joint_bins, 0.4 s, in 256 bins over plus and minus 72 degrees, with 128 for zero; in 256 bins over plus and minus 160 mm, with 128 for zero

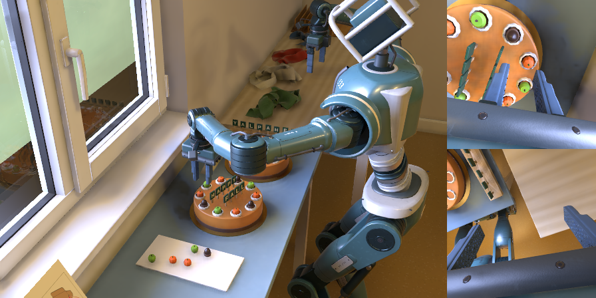R joints 117 75 -91 121 -70 107 -131, 338 -319 304, 0 0 -100, 0 -100 0, 110. L joints 98 65 -105 104 -88 82 -49, 444 329 138, 1 -1 -100, 100 4 1, 34. Torso joints 374. Base. Camera -308 1497 1070, 43 -74 -51, -87 -50 -1

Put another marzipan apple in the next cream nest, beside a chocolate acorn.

128 128 128 128 128 128 128 255 126 142 131 111 128 130 99 78 128 128 128 128
